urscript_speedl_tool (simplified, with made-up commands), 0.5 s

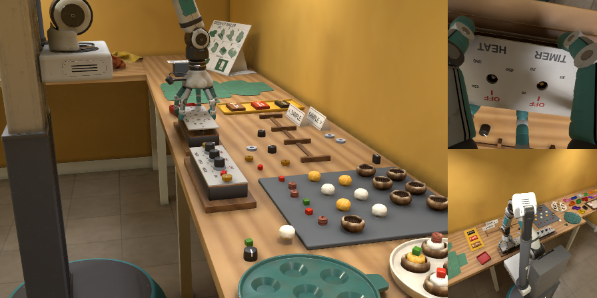R -93 452 1707, -1 100 -3, 56 3 83, 132, tips 0 -93 144, 72 -22 148, 51 76 145, -22 30 147, -75 -17 147. Base. Camera 528, 0 32 95, 100 1 0

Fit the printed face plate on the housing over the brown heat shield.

speedl(in_tool([0.000, 0.001, 0.013, 0.00, 0.00, 0.00]), a=5)
rq_move(66)
set_thumb([0.000, 0.000, 0.000])
set_index([0.000, 0.000, 0.000])
set_middle([0.000, 0.000, 0.000])
set_ring([0.000, 0.000, 0.000])
set_little([0.000, 0.000, 0.000])
set_base([0.000, 0.000, 0.000])
